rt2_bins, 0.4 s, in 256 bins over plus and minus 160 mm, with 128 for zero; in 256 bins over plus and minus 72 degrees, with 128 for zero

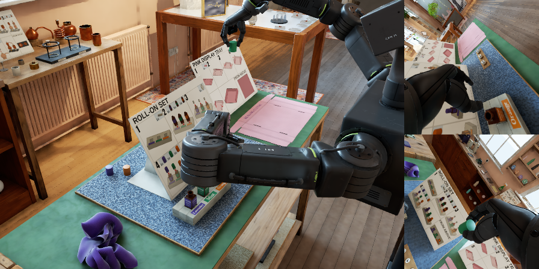R 594 -139 1304, 0 -1 -100, 87 50 0, 18, tips 12 23 105, 19 55 105, 5 54 105, -9 36 47, -18 35 42. L 494 51 994, 11 3 -99, -27 96 0, 26, tips 12 -12 104, 12 -66 105, 5 -37 62, -8 -34 53, -18 -32 49. Base. Camera -43 885 1678, 51 -68 -52, -80 -60 0

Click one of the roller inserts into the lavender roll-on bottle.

0 128 127 128 128 128 128 244 128 128 128 128 128 128 128 128 128 128 128 128 128 128 128 128 57 116 126 134 174 196 128 124 128 128 133 128 128 128 129 128 128 129 128 128 129 128 128 128
